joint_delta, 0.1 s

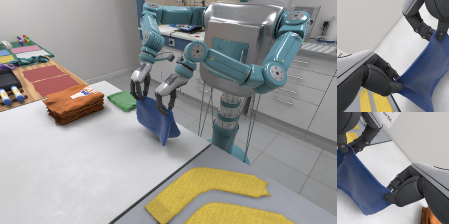R joints 103 20 -108 79 66 -53 61, 620 -69 995, 0 1 -100, 98 19 0, 5, tips 16 36 125, 21 56 126, 3 55 126. L joints 65 12 -47 79 30 -83 33, 620 72 995, -1 0 -100, -98 19 1, 4, tips 16 -33 125, 22 -52 126, 4 -52 126. Torso joints 332. Base. Camera 1019 505 1364, -58 -61 -54, -73 69 0

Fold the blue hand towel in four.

R499505496512475505520495t500514495i499491496m500495497 L490507499517487513507496t500487496i499509496m500505497 B500500500
